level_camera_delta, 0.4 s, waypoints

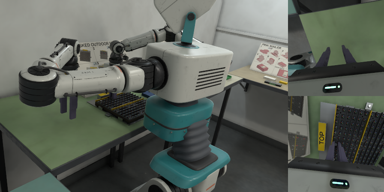R -101 509 1198, 0 100 0, 76 0 -65, 12. L -241 460 860, 0 100 0, -77 0 64, 50. Base. Camera 551, 5 38 92, 99 -13 0

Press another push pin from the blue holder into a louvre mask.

R511484505500500500506 L500500500500500500500 B500500500
